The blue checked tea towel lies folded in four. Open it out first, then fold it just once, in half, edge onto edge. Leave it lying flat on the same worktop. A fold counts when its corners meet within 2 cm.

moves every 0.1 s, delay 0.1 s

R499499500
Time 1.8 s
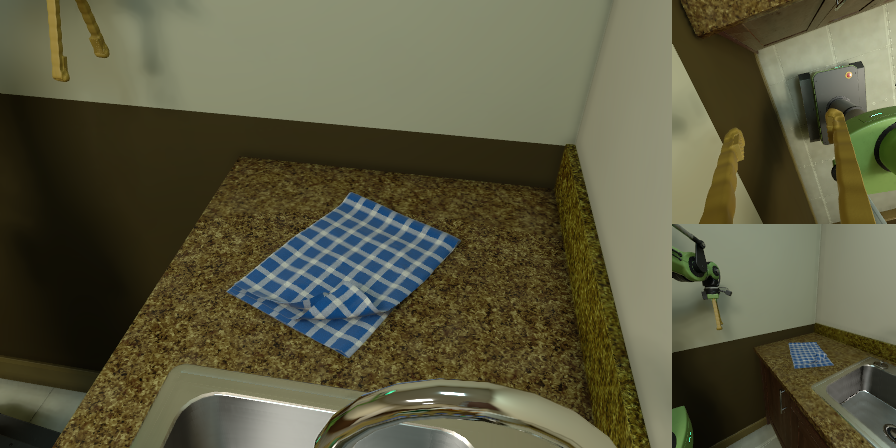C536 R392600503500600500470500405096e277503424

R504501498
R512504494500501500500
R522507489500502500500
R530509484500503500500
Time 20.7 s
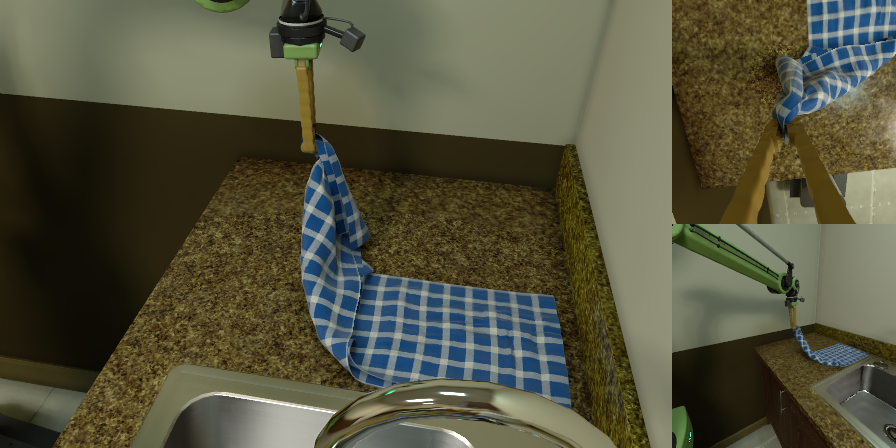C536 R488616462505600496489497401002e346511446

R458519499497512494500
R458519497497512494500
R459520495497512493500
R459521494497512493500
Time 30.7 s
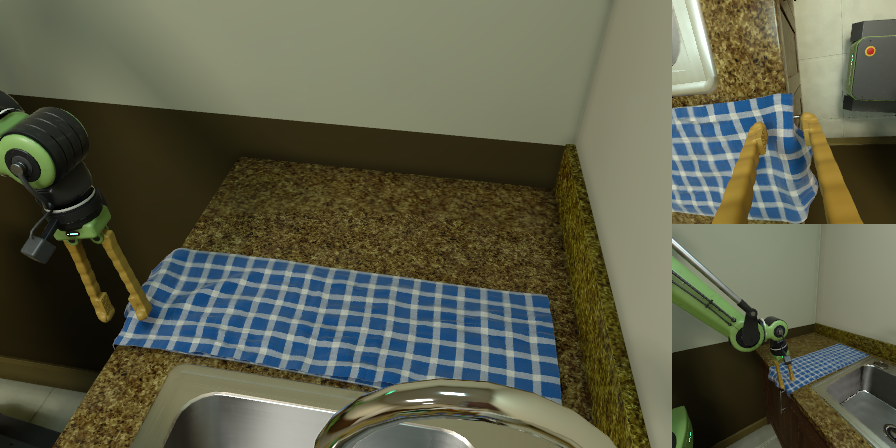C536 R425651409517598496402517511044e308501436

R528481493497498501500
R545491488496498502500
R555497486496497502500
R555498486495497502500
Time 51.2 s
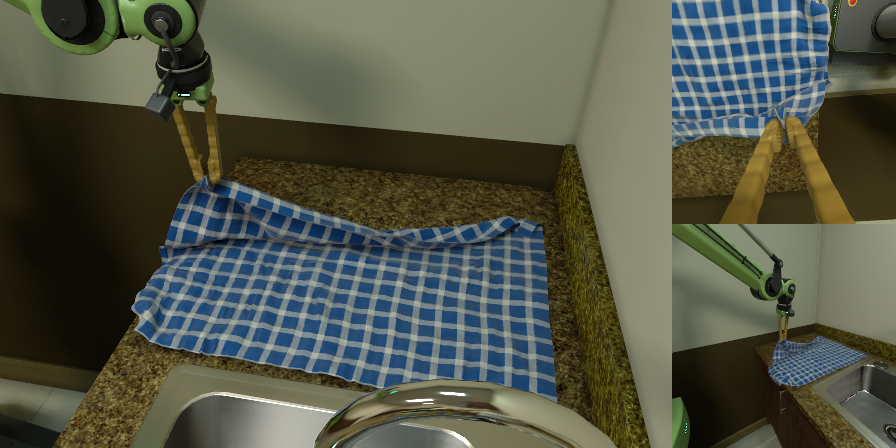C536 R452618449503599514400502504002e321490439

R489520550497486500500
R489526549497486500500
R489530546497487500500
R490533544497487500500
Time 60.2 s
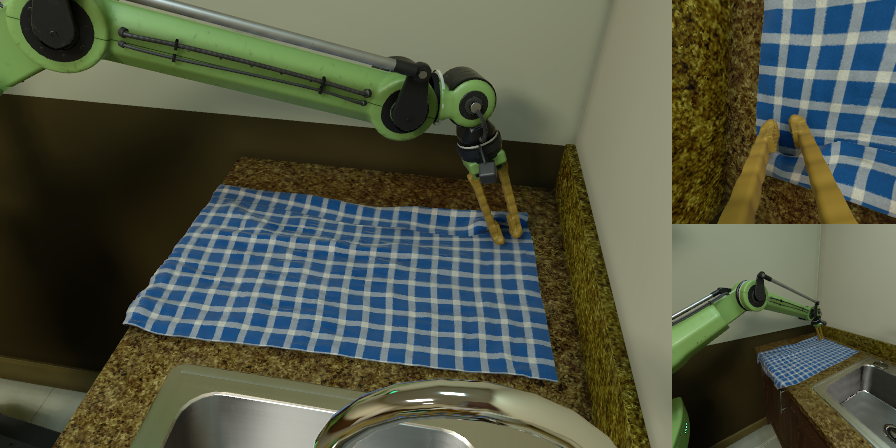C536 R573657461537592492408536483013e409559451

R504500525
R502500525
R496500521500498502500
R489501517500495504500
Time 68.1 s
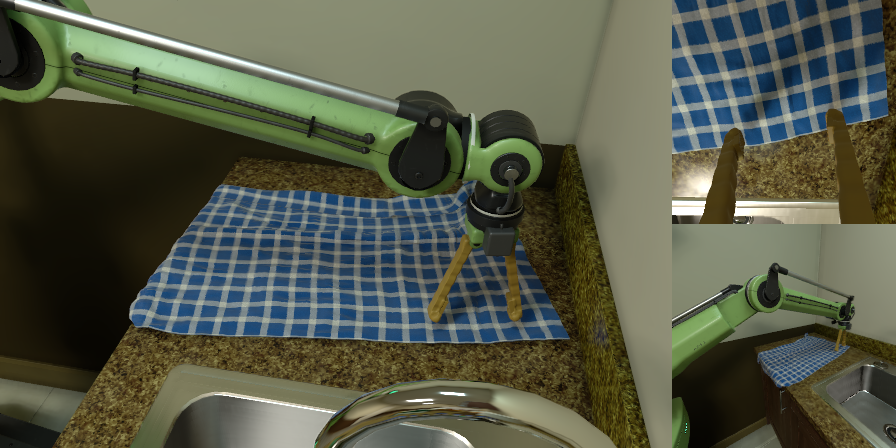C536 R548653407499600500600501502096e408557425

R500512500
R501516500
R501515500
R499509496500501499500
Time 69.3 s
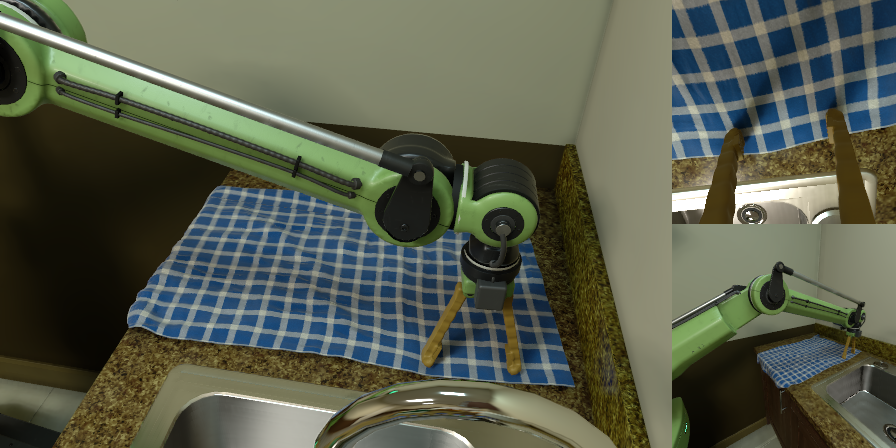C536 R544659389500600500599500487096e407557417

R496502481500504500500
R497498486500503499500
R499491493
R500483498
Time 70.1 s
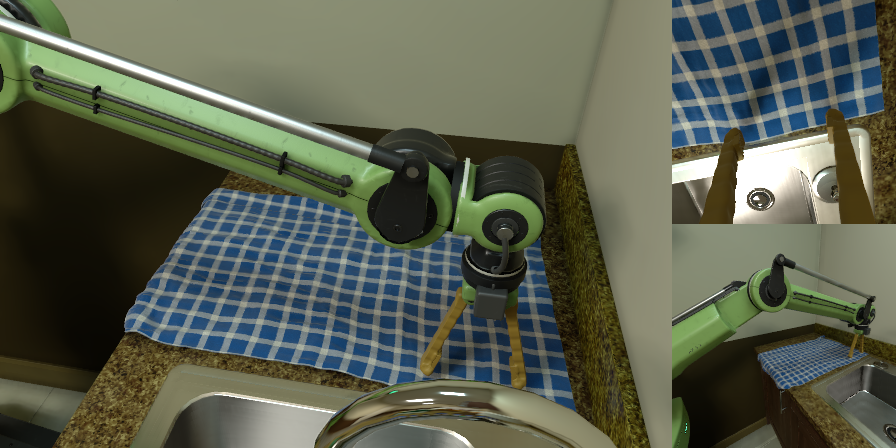C536 R543651381500600500598500480096e404554413

hold
R499497500
hold
hold
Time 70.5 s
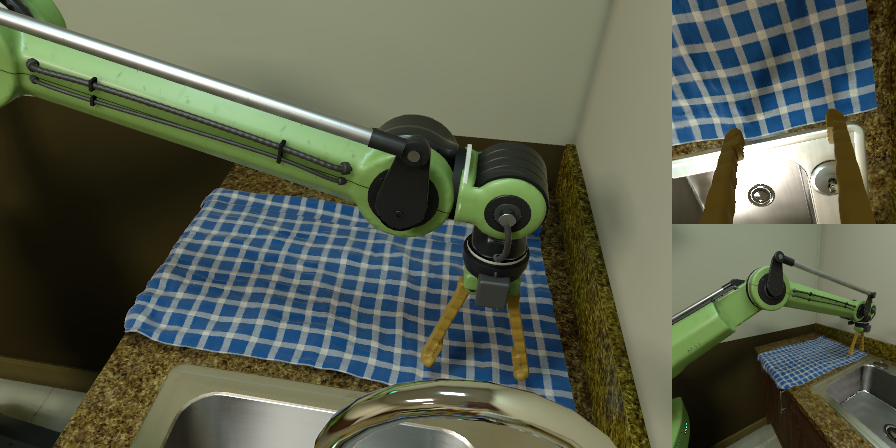C536 R543648381500600500598500480096e404553413

hold
R500499500
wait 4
R504498508501505498494
R508498516502511496483
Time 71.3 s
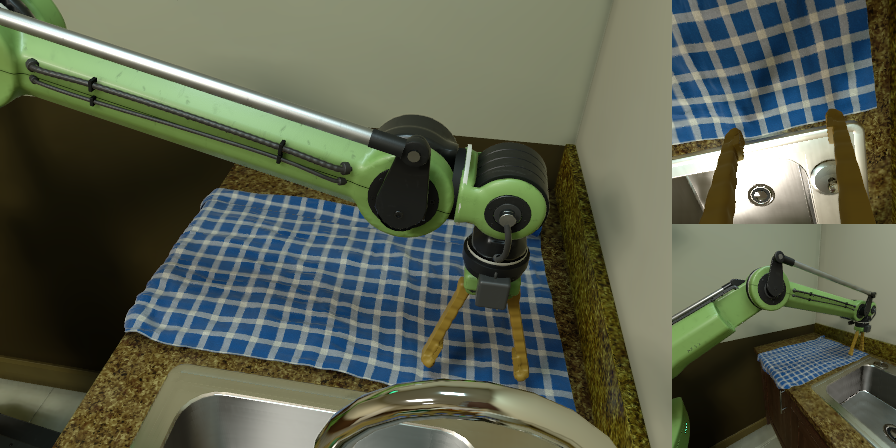C536 R543648381501600501598499479096e404553413

R512497524503517494500
R515497530505522493473
R519497537506526491500
R522497540506529490475
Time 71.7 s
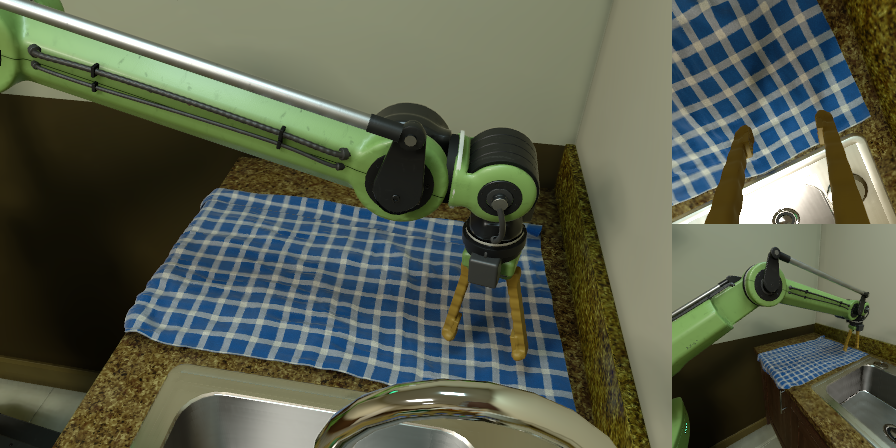C536 R549648392511599505587493452069e403551417

R522497542507530489500
R522497542507531489478
R521496541507531489500
R522497541506530489478
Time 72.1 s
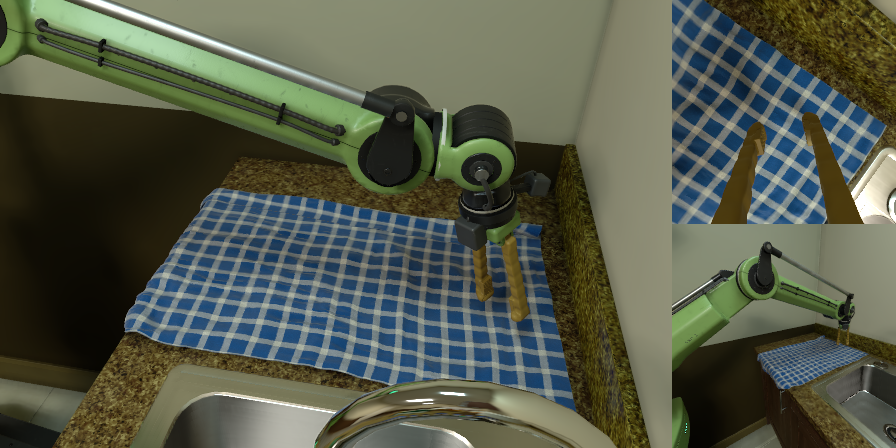C536 R559647411529596505555488417040e402546424

R523499542507528490500
R524503544508525490489
R525508545508521491500
R524510545507516492495
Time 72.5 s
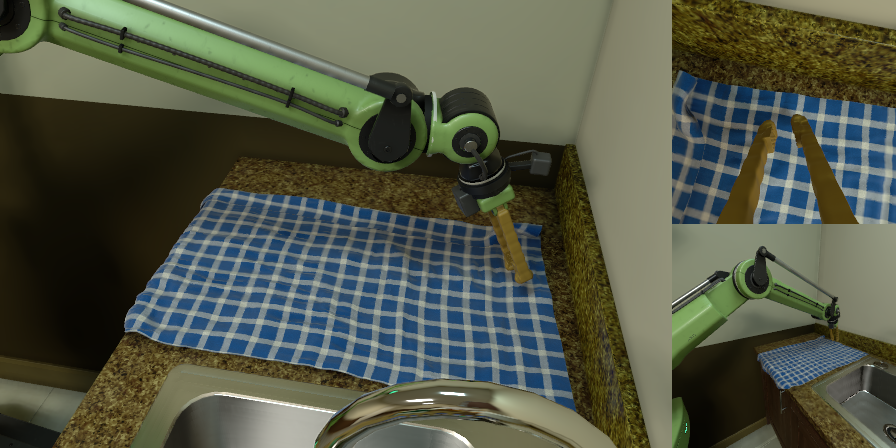C536 R570649429543590500516492402016e402546434

R522511541506512493500
R518509536505510494500
R512507531503506496500
R507505529
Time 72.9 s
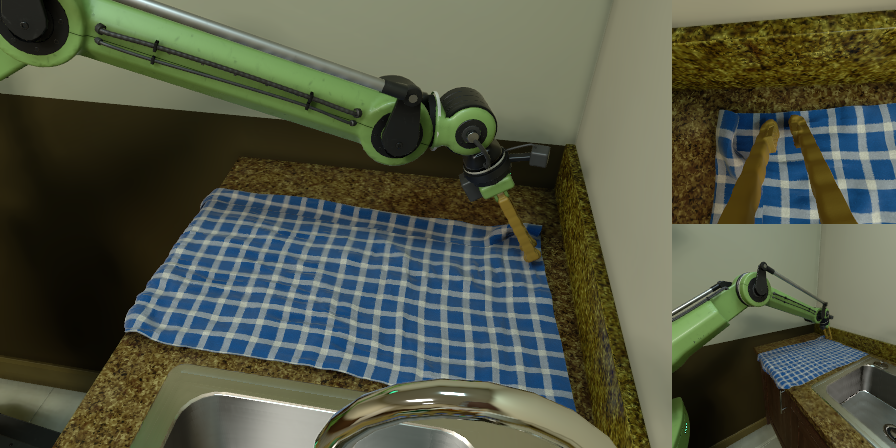C536 R579654446551586498497500400013e407553442

R504501527
R504499526
R504499527
R504499526
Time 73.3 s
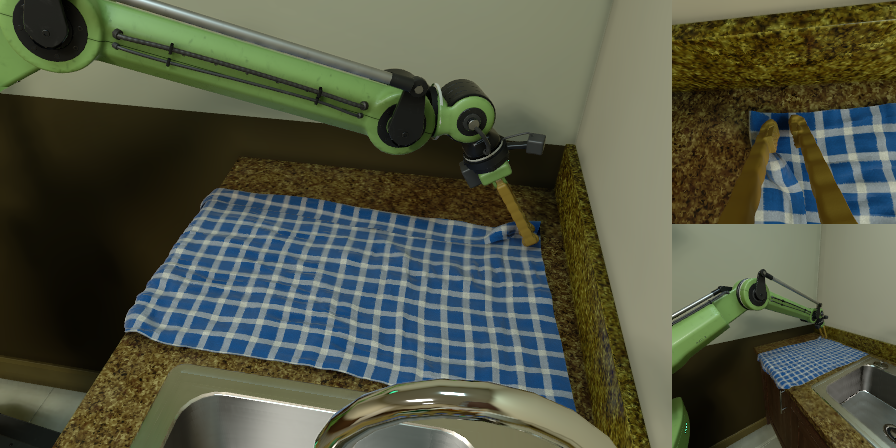C536 R581655458552586498497500400013e409557448

R504499527
R503499527
R503499527
R503499528
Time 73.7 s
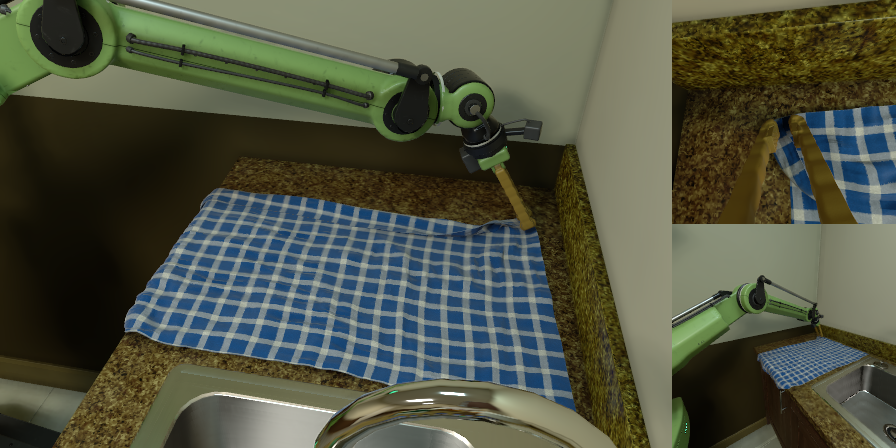C536 R583655470552586498497500400013e410562453

R502499527
R501498526
R502499522
R502499516
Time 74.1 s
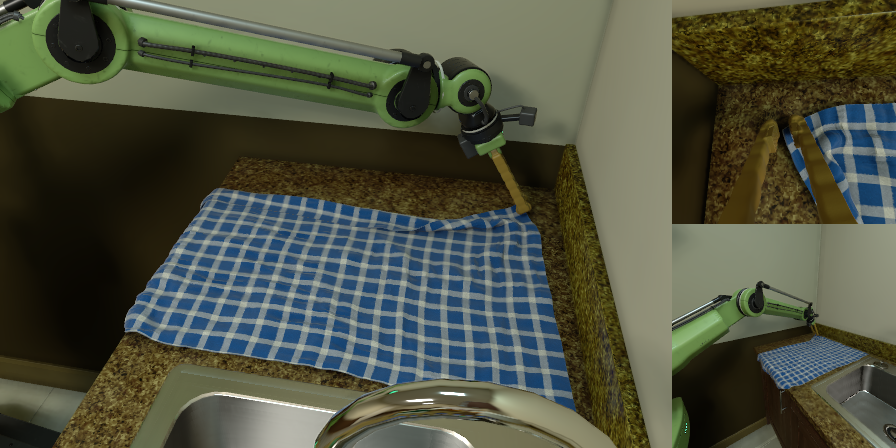C536 R585655482552586498497500400013e411566459

R500498509
R499498504
hold
hold
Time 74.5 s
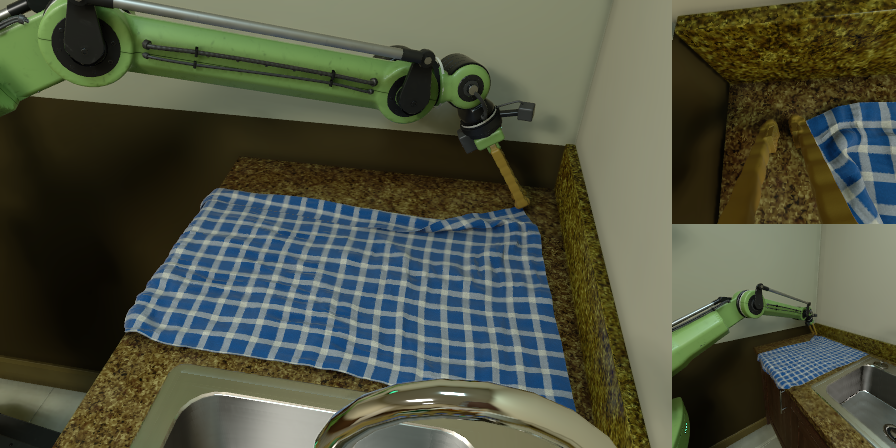C536 R585655485552586498497500400013e412568461

hold
R492489494
R482482487
R471483478500499504500
R465492471500497509500
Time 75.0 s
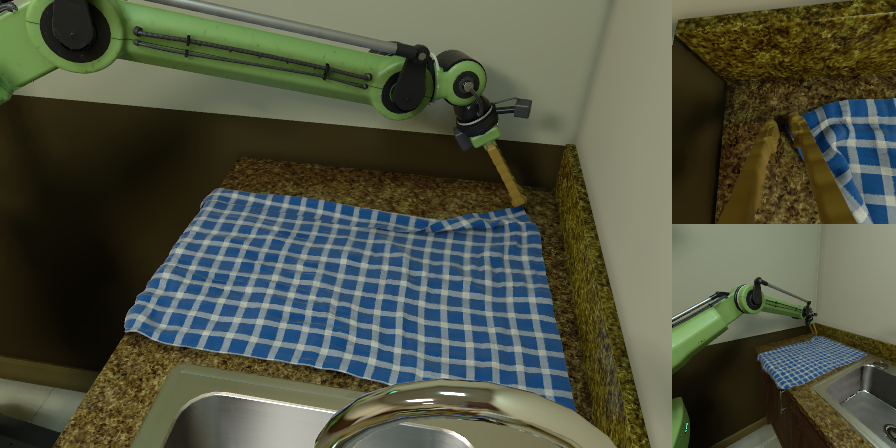C536 R581651482552585498497500400013e408560459

R460498465500497513500
R455499462500497514500
R456502463500496514500
R458503464500497514500
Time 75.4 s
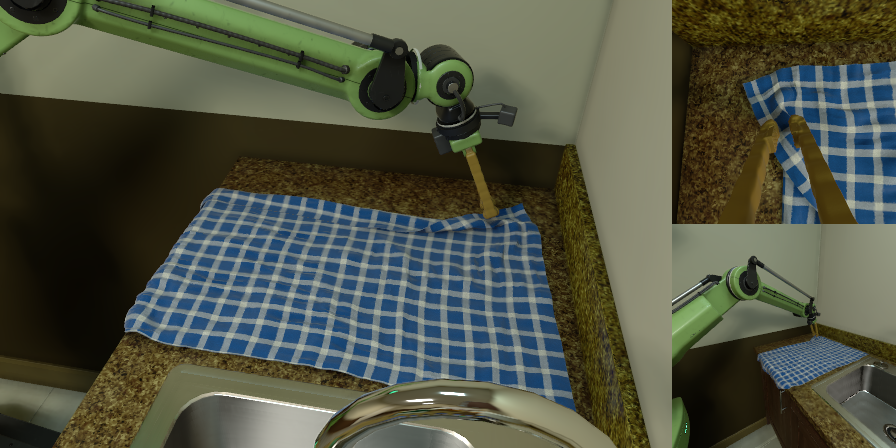C536 R564650468538592500501500400013e402546452

R467507473500498512500
R476511485499498509500
R486512502
R493508517
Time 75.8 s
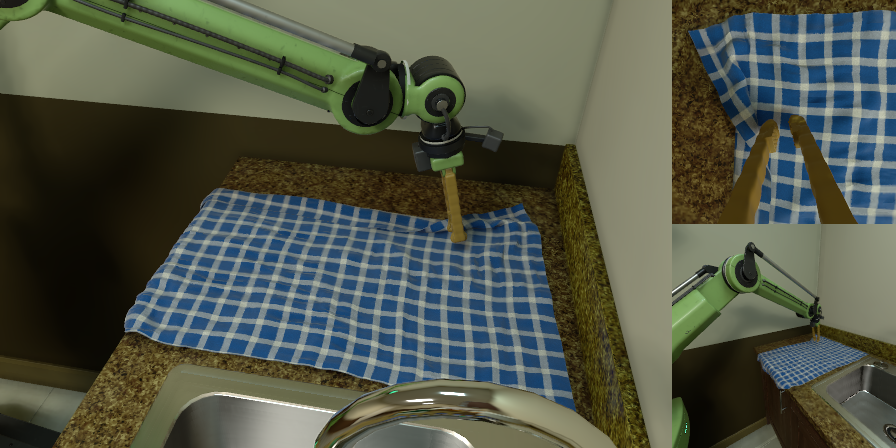C536 R550653456523597502506500400013e399541446

R496503526500500501500
R496500529
R496499531
R496499531
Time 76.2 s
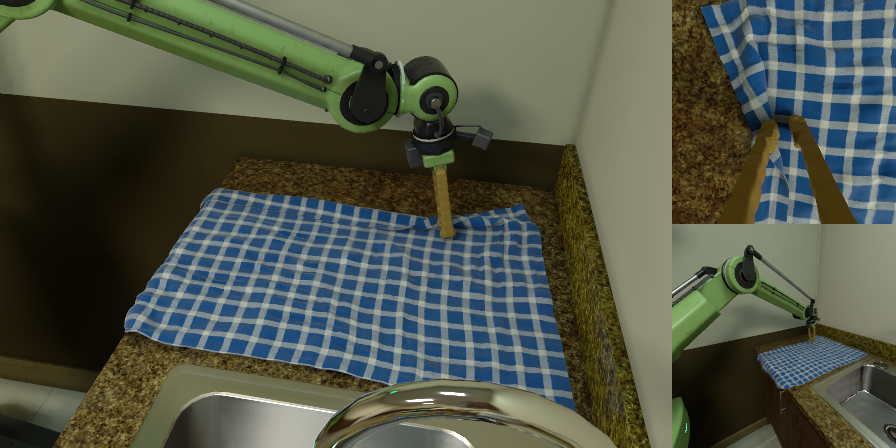C536 R547656466521598502506500400013e399541451

R496499532
R495498532
R495498532
R495499531
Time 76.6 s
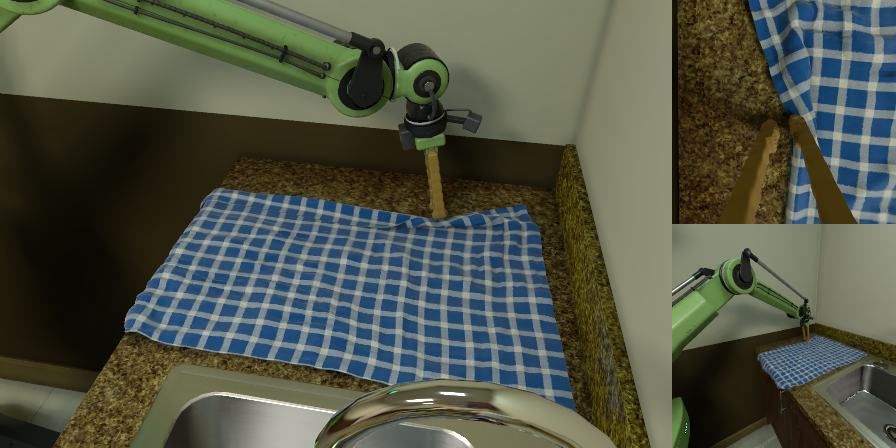C536 R546656479521598501506500400013e398542457

R496499529
R496498523
R497498513
R499498505
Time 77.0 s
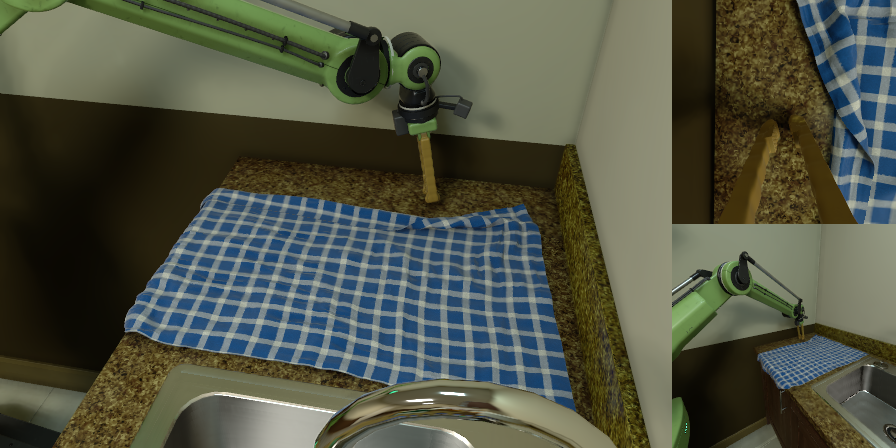C536 R544656491521598501506500400013e398543462

hold
hold
hold
hold
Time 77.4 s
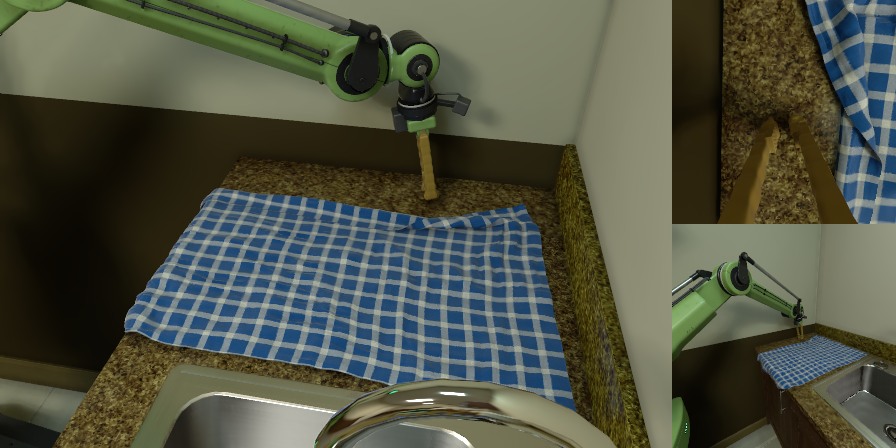C536 R544656493521598501506500400013e398543463

R499499500
hold
R499499500
R499499500
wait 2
R490494500500501501500
R479488499500502501500
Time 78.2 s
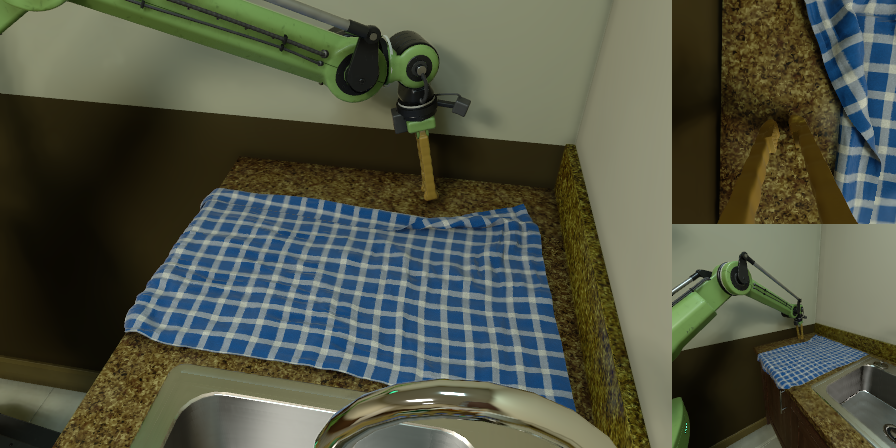C536 R544656492521598501506500400013e398543462

R468482499500502502500
R460479498500503503500
R453478498501504503500
R446480498501504504500
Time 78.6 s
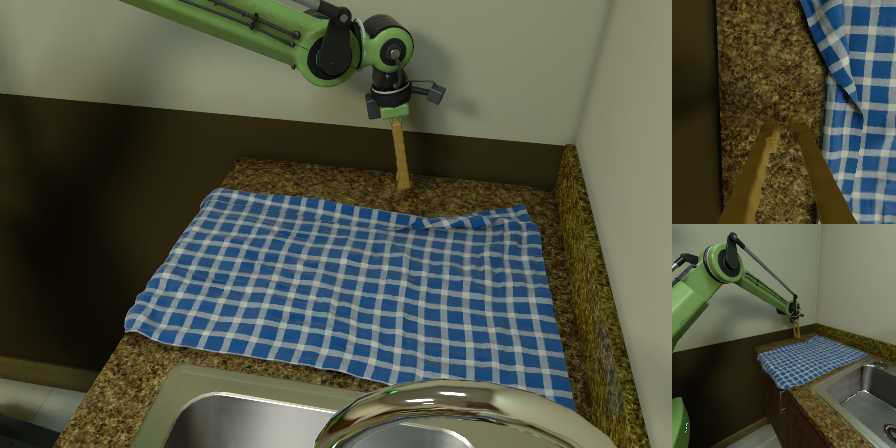C536 R529649491518598501501501400013e389532461

R442486498500504504500
R441491498500504504500
R439495497500505505500
R439498497500505505500
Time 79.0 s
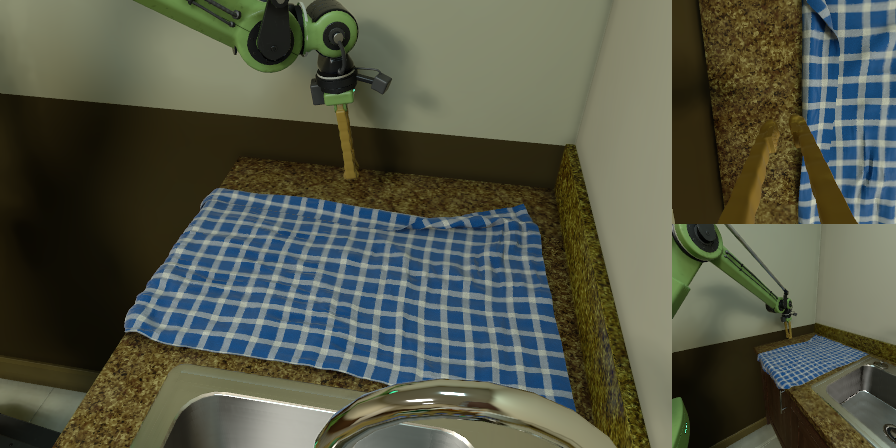C536 R504643490514599501495502400013e373516459

R439500498500504505500
R438500498500504505500
R441504498500504505500
R444507498500504505500
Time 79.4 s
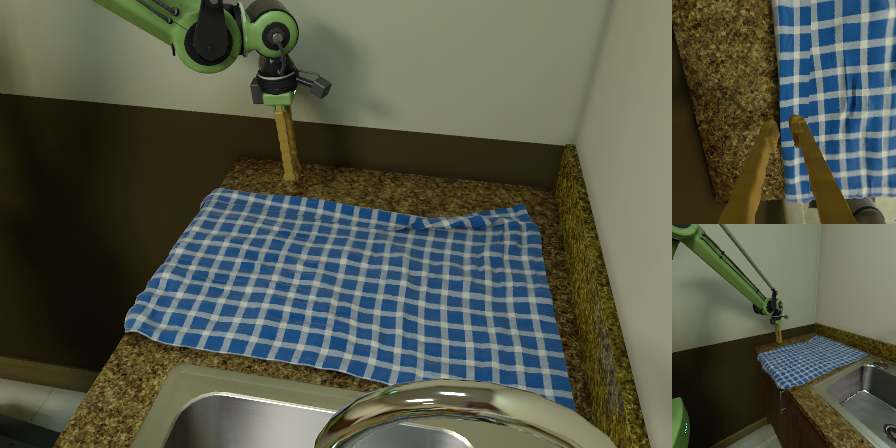C536 R477644489508600500488501401013e358505457

R449510498500504504500
R455512498500504504500
R462512499500503504500
R469510500500502503500
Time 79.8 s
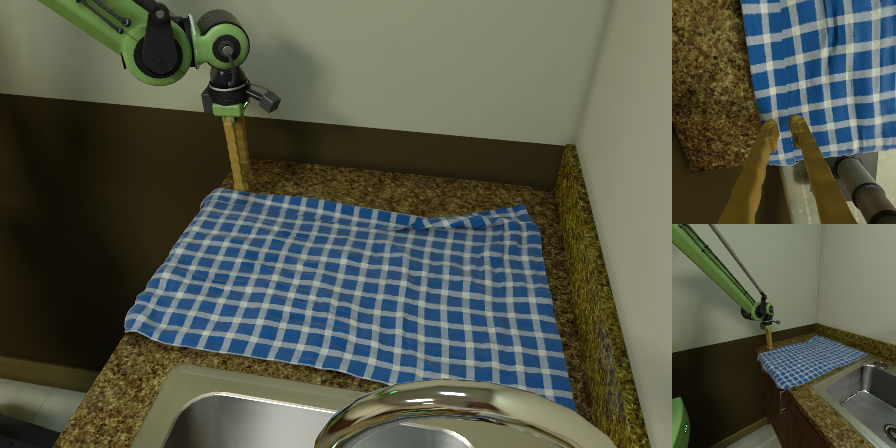C536 R456649487503600500482501402013e348500455

R475507500500502502500
R481505499
R490503499
R496500500500500501500
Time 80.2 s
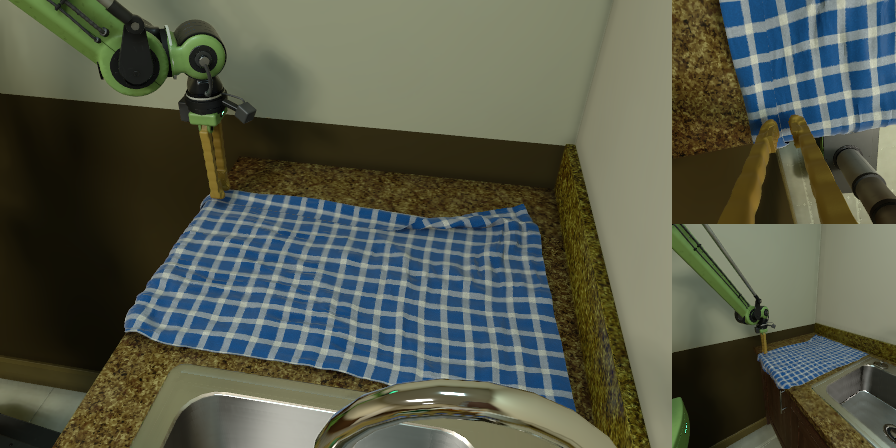C536 R446652487501600500480501402013e344498455

hold
hold
R499506501
R499513502502501500500
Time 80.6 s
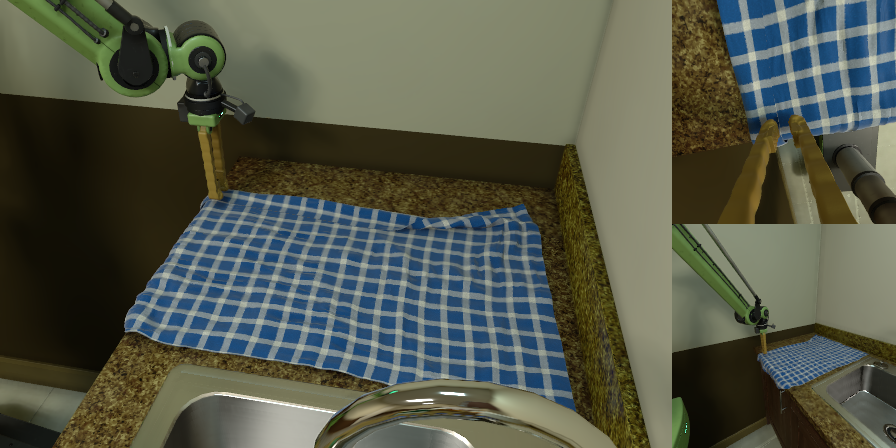C536 R446653487501600500480501402013e344498455

R500513502
R499510501502500500513
R499505503500500500500
R500501505499500500525
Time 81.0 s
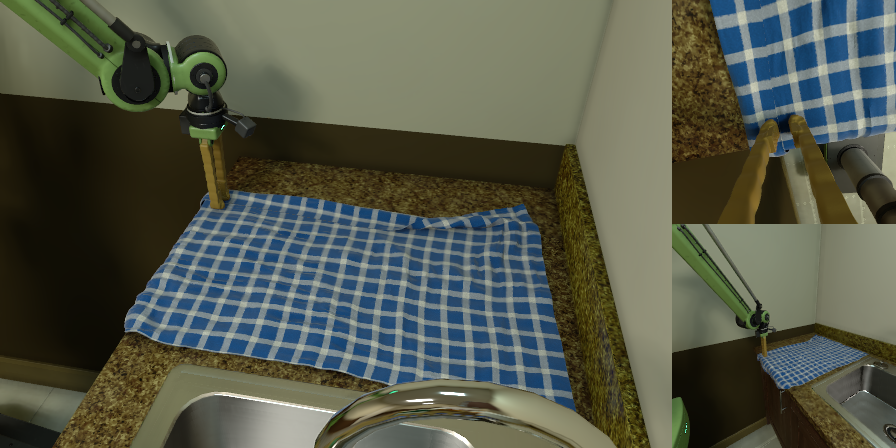C536 R446658488501600503479503402013e348500456

R501501508
R501501508499500501527
R500501507
R500501507500500500522
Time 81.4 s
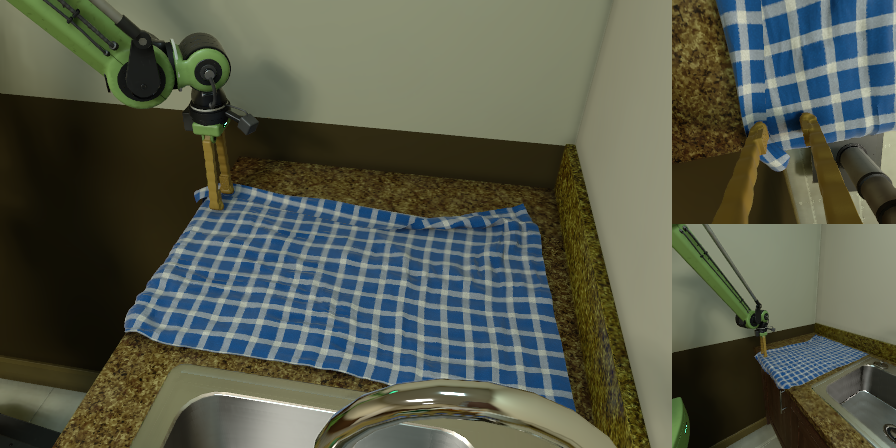C536 R447658490500600501479501402043e349501457

R500501507
R501501508499500500516
R501501508
R501501508500500500520
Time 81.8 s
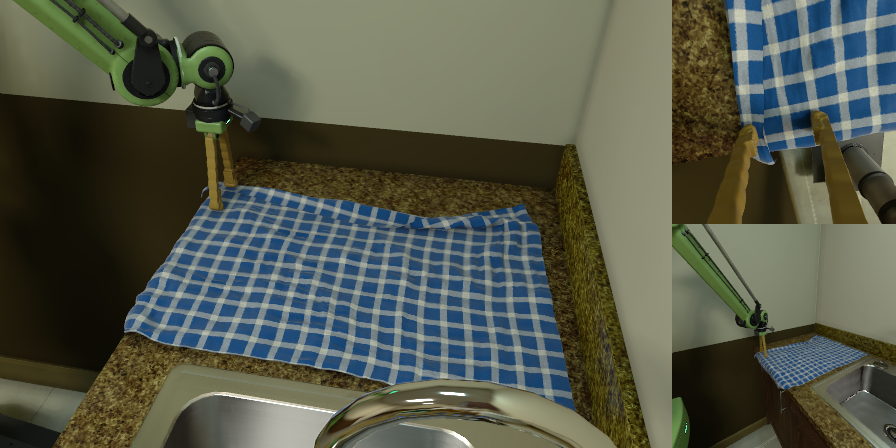C536 R447658493500600501479501402068e350502459

R500501507
R500502507500500500516
R500501508
R501501508
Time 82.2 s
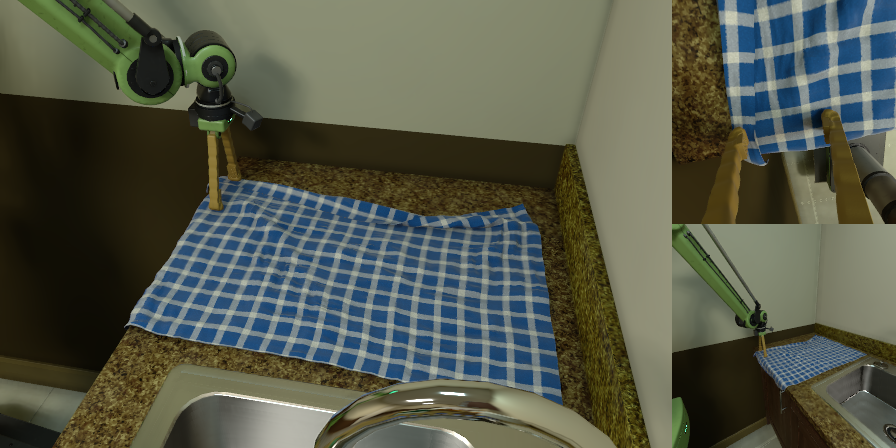C536 R448659496500600501479501402091e351502460

hold
hold
R499500501
hold
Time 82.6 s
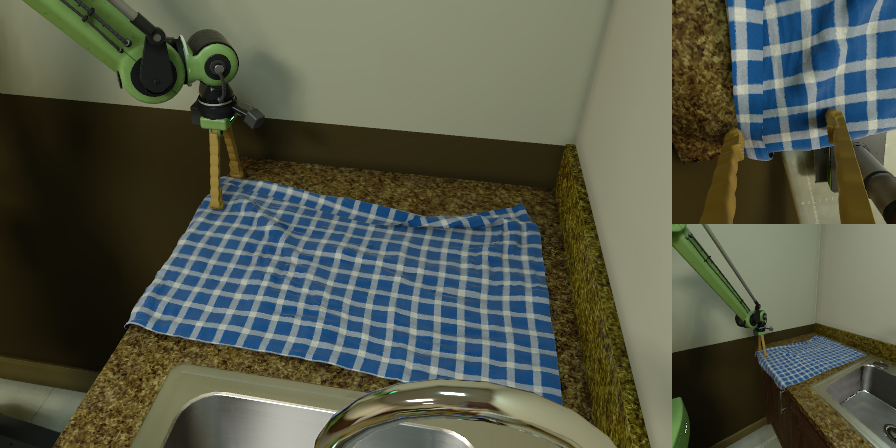C536 R448659497499600500479500402096e352503461

hold
hold
hold
hold
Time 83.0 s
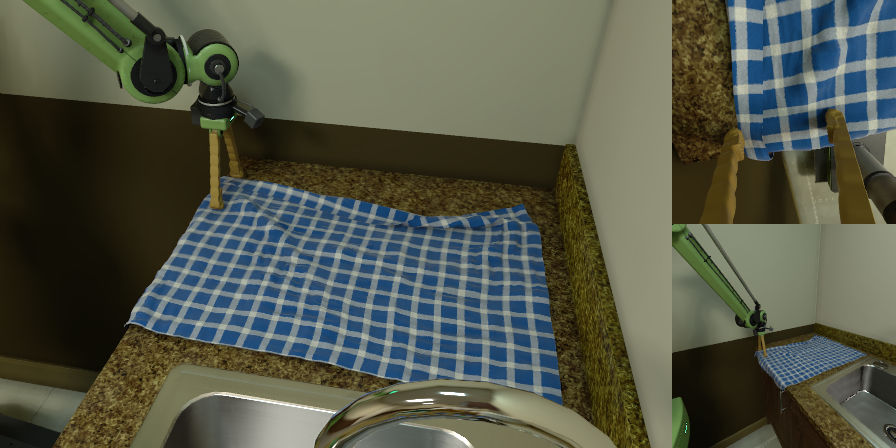C536 R448659497500600500479500402096e352503461

hold
R499490501500500500495
R502481500500499500490
R513480496500497499500
R527484492500496499482
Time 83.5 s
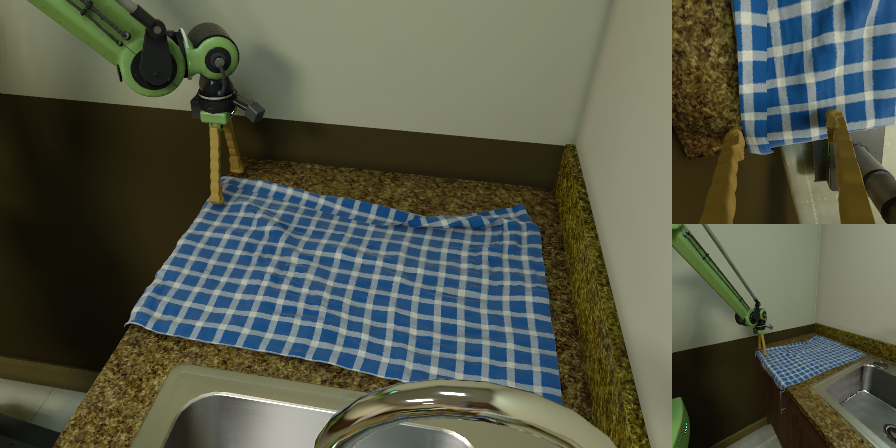C536 R449655497499600500480500402095e350502460

R541489488500494500500
R550492485500492500488
R555494484500491500500
R555494483500490499488
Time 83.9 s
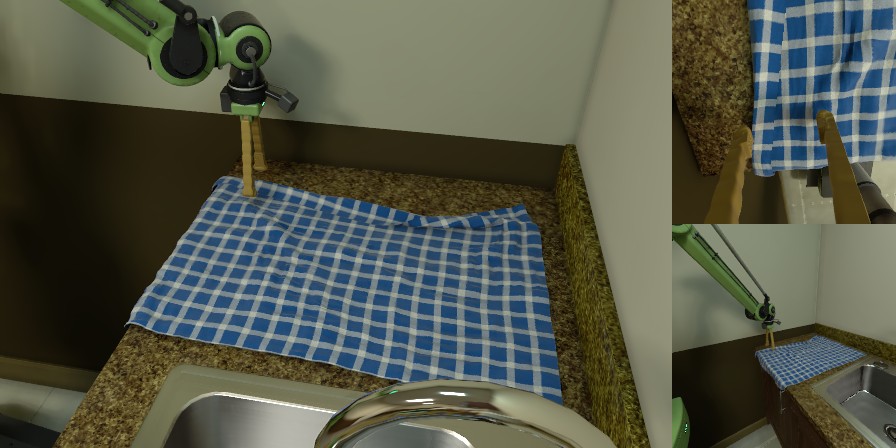C536 R466650492499600500489500401073e356505459

R555494483500490499500
R555494484499491499488
R555494484499491499500
R554494484500491499492
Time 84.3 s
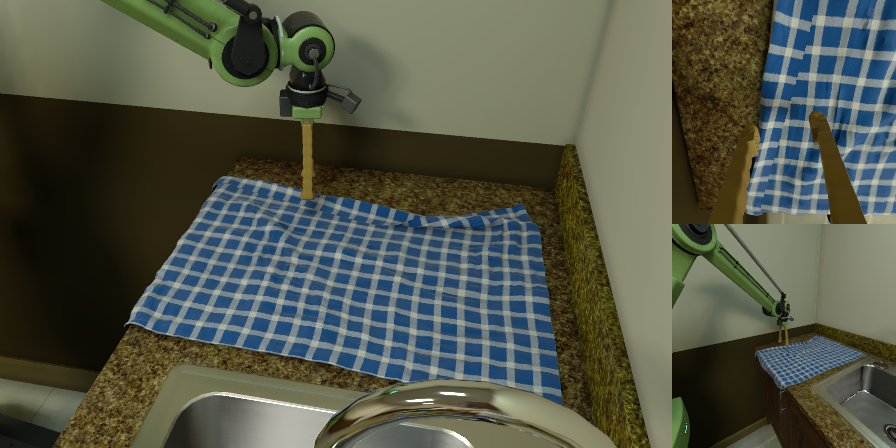C536 R491648485498600500503500400057e370514457

R554497484500493499500
R552501486500496498497
R546503488499498498500
R540504490
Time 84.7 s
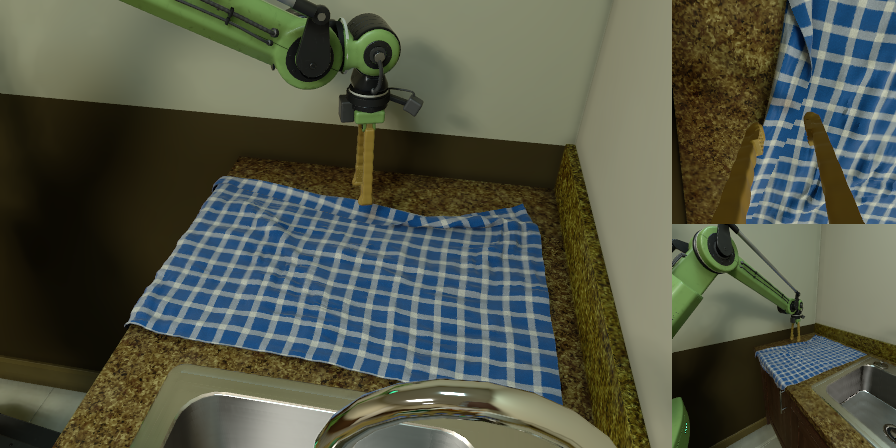C536 R514647478498600500514500401046e385526455

R534505492
R529504493
R523502495
R516502497500500499497
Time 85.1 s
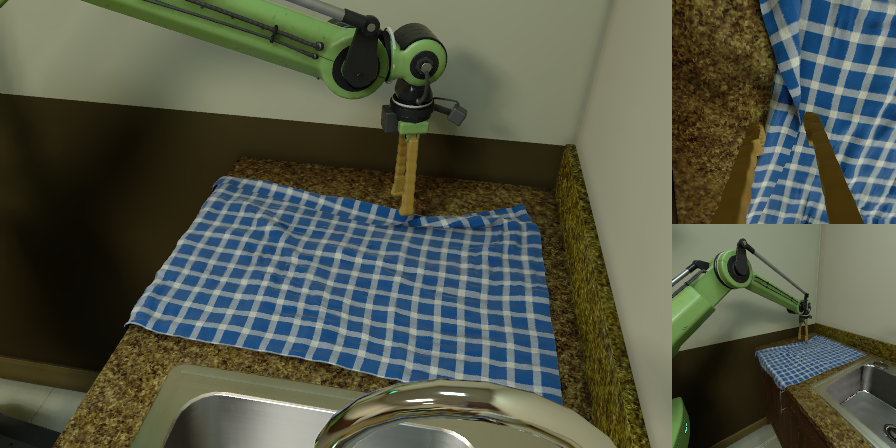C536 R530649473499600499514500401046e396538454

R508501498
hold
hold
R499498500
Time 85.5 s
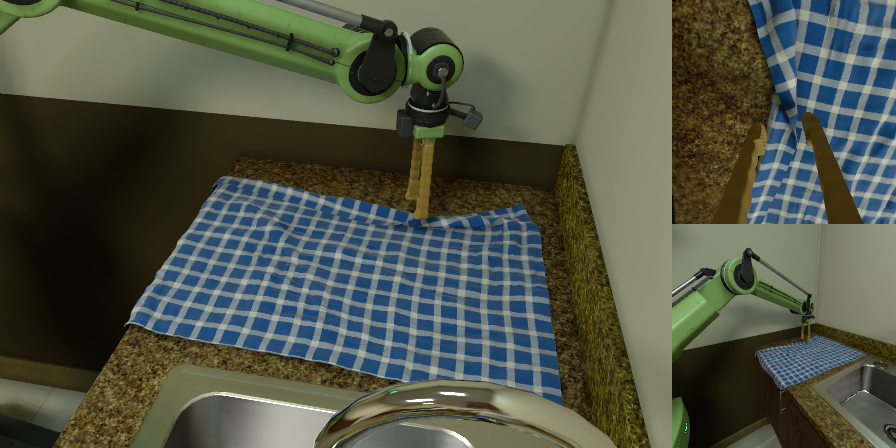C536 R535650472499600499514500401043e399542454

hold
hold
R503503496500499500495
R506508492500498500493
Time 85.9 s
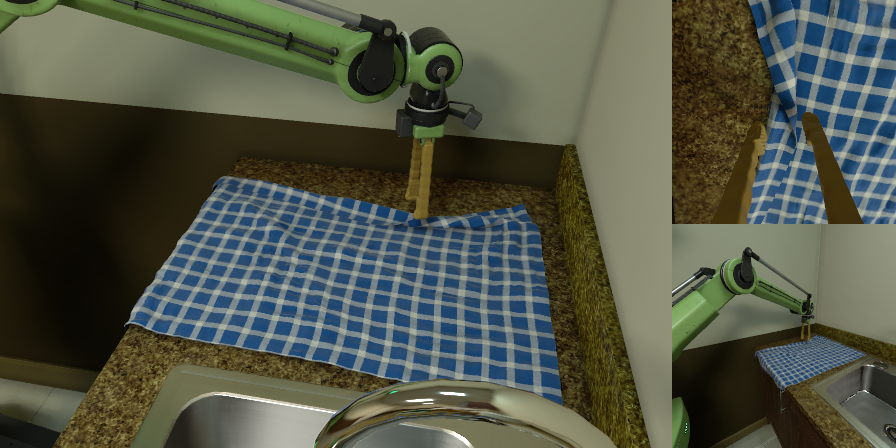C536 R535650472499600499515499401043e399542454

R505511492500498500500
R503511495500498500500
R501510497
R500508499500500500491
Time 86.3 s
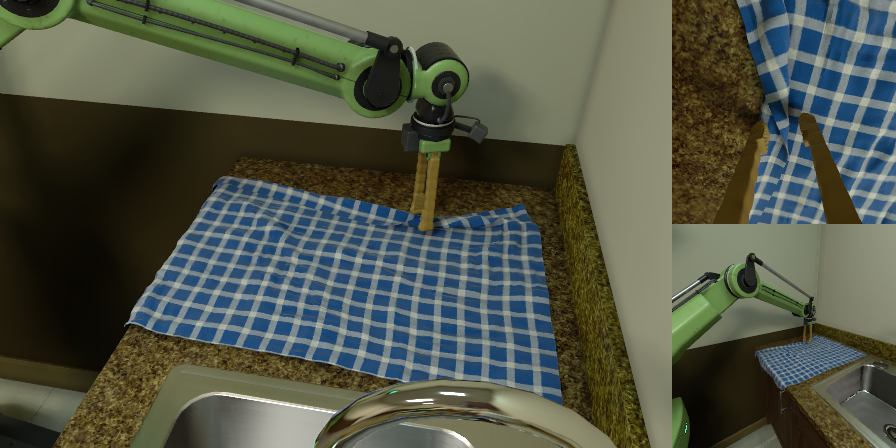C536 R538655469499600500518500402036e401546453

R499503501
R499500502500500499486
R499499502
R499498502500500500486
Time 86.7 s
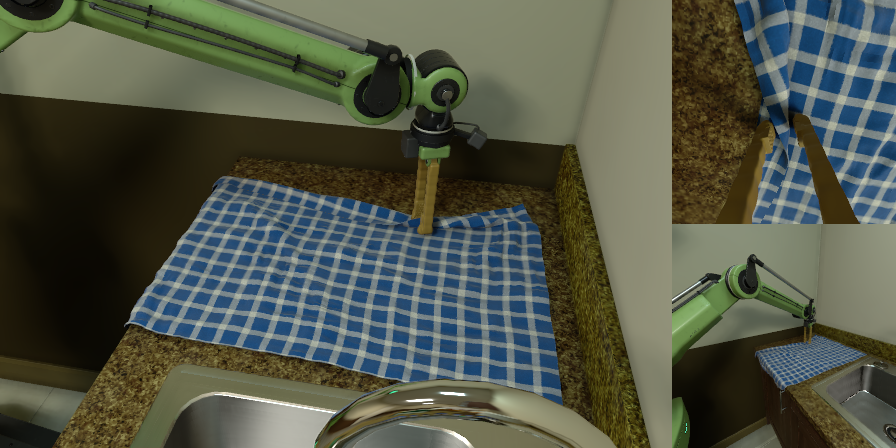C536 R537657469500600500518500402019e402546453

hold
R499499502500500500493
hold
R499499502500500500495
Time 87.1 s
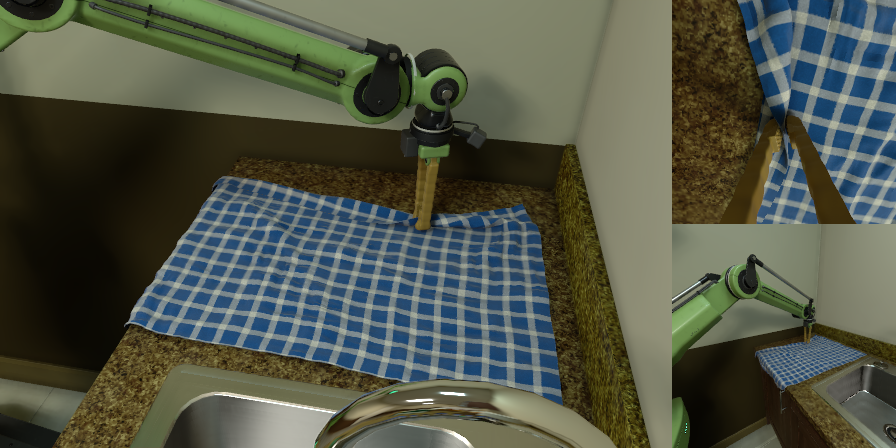C536 R537657470500600500518500402004e402546453

hold
R499499502
hold
hold
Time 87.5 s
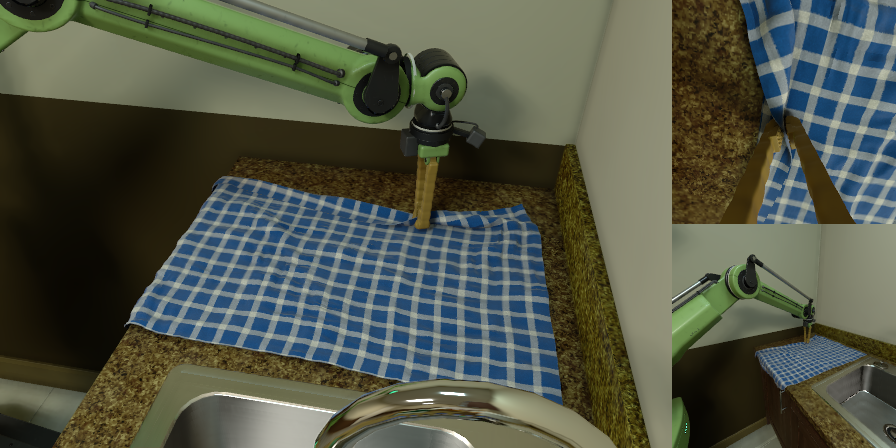C536 R537657470499600500518500402001e402546453

hold
R501490505500504500500
R503481510500508500500
R504474515500511500500
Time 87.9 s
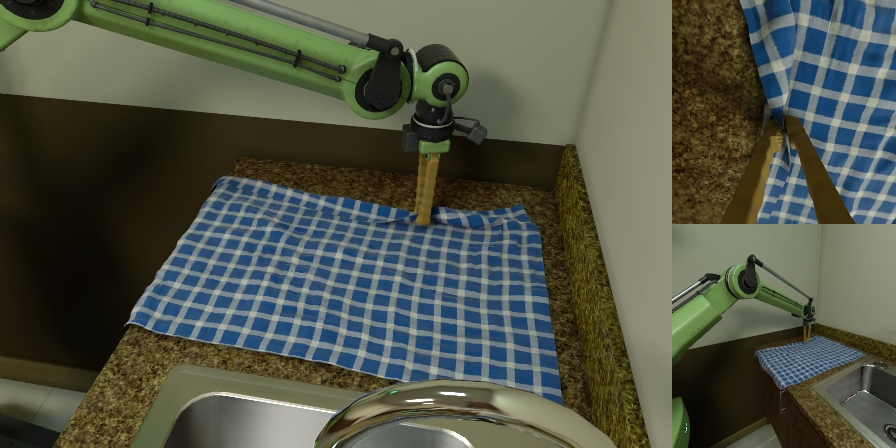C536 R538655472499600500513500401001e402546454

R505469518500513499500
R506468520500513499500
R506468521500512499500
R506472520500511500500
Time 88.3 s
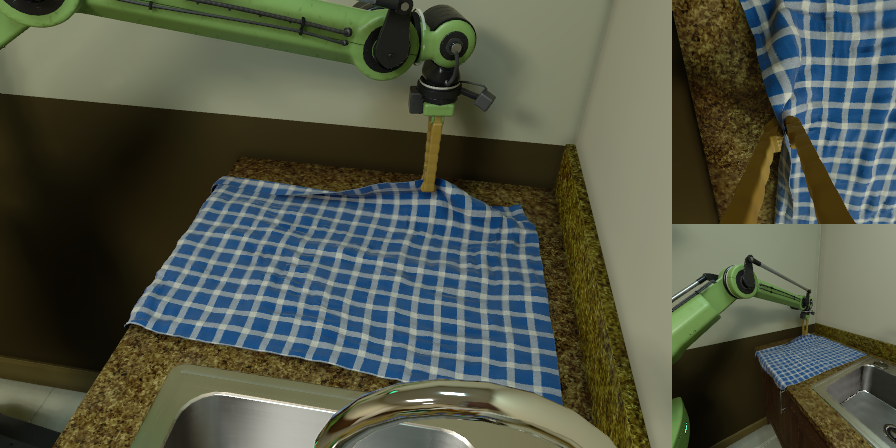C536 R541642480499600500495500400001e401546457

R505476517500510500500
R504481514500508499500
R503485511500506499500
R501491506
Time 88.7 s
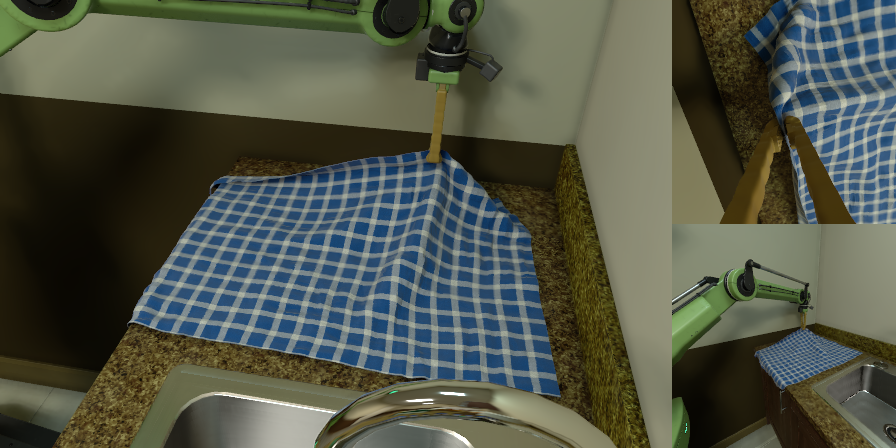C536 R543633487499600499481499402001e402549460

hold
hold
hold
R500498500
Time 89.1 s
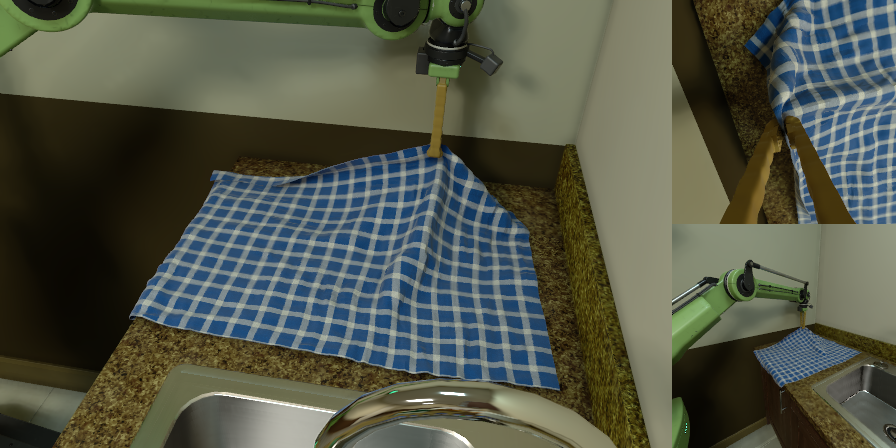C536 R543631487500600499480499402001e402549461

hold
hold
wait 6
R502506505502500499500
R505514510504500498500
